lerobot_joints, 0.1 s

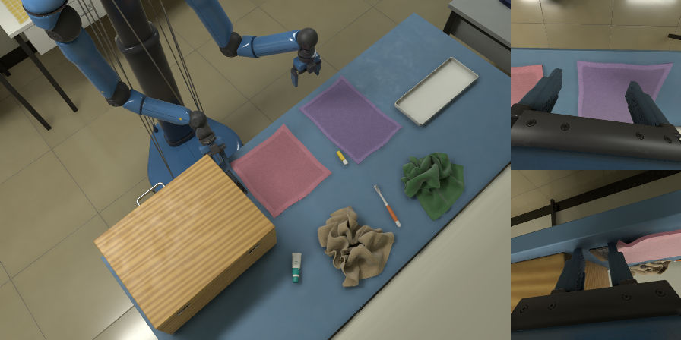R joints -46 1 77 -42 -50 64, 488 38 838, 73 2 -68, -2 100 0, 35. L joints 43 13 102 0 -115 -43, 386 503 985, 0 0 -100, 0 100 0, 94. Torso joints 787. Base. Camera 1276 -158 2425, -40 17 -90, 52 85 -7
{"right_j1.pos": -45.6, "right_j2.pos": 1.5, "right_j3.pos": 77.2, "right_j4.pos": -42.1, "right_j5.pos": -49.8, "right_j6.pos": 63.9, "right_grip.pos": 37, "left_j1.pos": 43.3, "left_j2.pos": 12.9, "left_j3.pos": 102.3, "left_j4.pos": 0.0, "left_j5.pos": -115.1, "left_j6.pos": -43.3, "left_grip.pos": 100, "t1.pos": 787.1, "forward.pos": 0.0, "left.pos": 0.0, "turn_left.pos": 0.0}

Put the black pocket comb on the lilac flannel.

{"right_j1.pos": -45.1, "right_j2.pos": 2.5, "right_j3.pos": 75.8, "right_j4.pos": -41.7, "right_j5.pos": -49.2, "right_j6.pos": 63.5, "right_grip.pos": 38, "left_j1.pos": 43.3, "left_j2.pos": 13.0, "left_j3.pos": 102.0, "left_j4.pos": 0.0, "left_j5.pos": -115.0, "left_j6.pos": -43.3, "left_grip.pos": 100, "t1.pos": 786.9, "forward.pos": -0.1, "left.pos": 0.1, "turn_left.pos": 0.0}
